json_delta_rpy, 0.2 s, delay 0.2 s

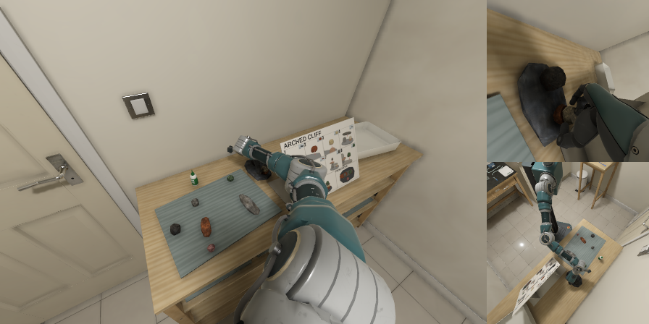R 368 -695 29, -38 1 -92, 0 -100 -1, 25, tips 16 19 107, 16 75 108, 6 44 74, -10 40 64, -21 39 59. Base. Head -57 41. Camera 98 -78 671, 41 -63 -66, -84 -54 0

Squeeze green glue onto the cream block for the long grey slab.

{"arm": {"position": {"x": -0.5, "y": -0.2, "z": 20.1}}}
